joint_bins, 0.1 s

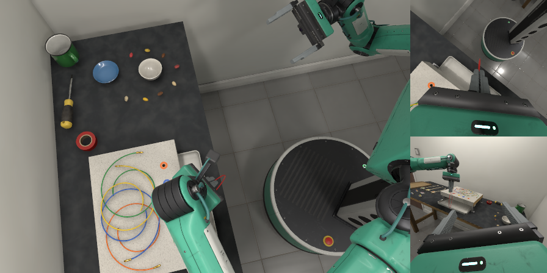R joints 28 23 -21 135 -116 57 -26, 486 -21 1074, 40 91 -7, 87 -36 34, 110. L joints 56 79 -44 112 -65 95 -71, 452 383 977, -13 -44 -89, -96 27 0, 1. Torso joints 560. Camera 391 508 1746, 17 -27 -95, -84 -54 0

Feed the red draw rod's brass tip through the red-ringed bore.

128 128 128 128 128 128 128 255 125 128 129 118 140 129 120 0 128
